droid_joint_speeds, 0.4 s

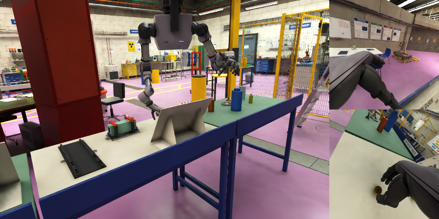R joints -32 0 98 40 -69 -103, 127 -166 43, 0 0 -100, 5 100 0, 37, tips 15 21 124, 23 73 125, 5 73 125, -11 40 66, -27 38 59. L joints -18 30 132 29 -41 52, 459 262 427, 40 -63 -66, -92 -32 -24, 96, tips 15 12 123, 26 -105 124, 5 -106 125, -16 -106 122, -40 -102 103. Torso joints 764. Base. Camera 1669 -280 569, -95 11 -28, 12 99 -4

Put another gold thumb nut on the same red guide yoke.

[0.10, 0.00, -0.25, 0.04, 0.11, -0.11, 0.61, 0.000, 0.000, 0.000, 0.000, 0.000, 0.000, 0.000, 0.000, 0.000, 0.000, 0.000, 0.000, 0.000, 0.000, 0.000, 0.00, 0.00, 0.00, 0.00, 0.00, 0.00, 0.00, 0.000, 0.000, 0.000, 0.000, 0.000, 0.000, 0.000, 0.000, 0.000, 0.000, 0.000, 0.000, 0.000, 0.000, 0.000, 0.000, 0.000, 0.000, 0.000]
